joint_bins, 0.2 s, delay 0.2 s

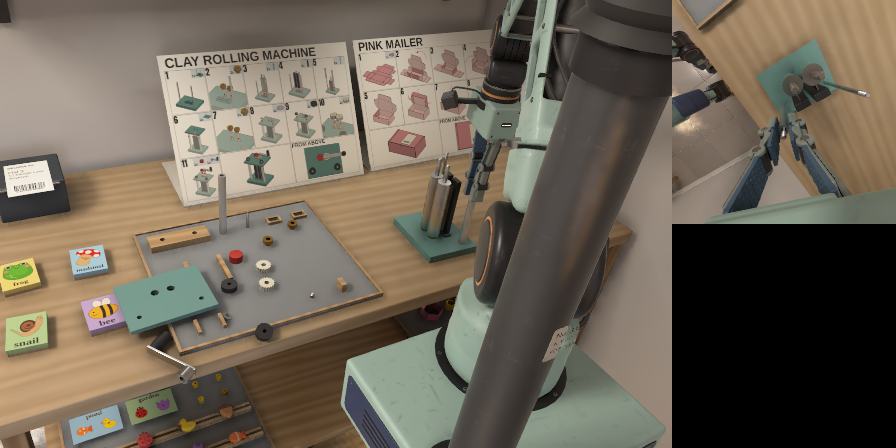R joints 37 29 -1 106 1 46 -110, 411 -286 142, 0 0 -100, 96 -29 0, 14. Torso joints 417. Base. Camera -280 430 698, 70 -43 -57, -47 -88 9

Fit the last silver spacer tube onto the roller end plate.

128 125 128 127 128 131 128 43 128 128 128 128
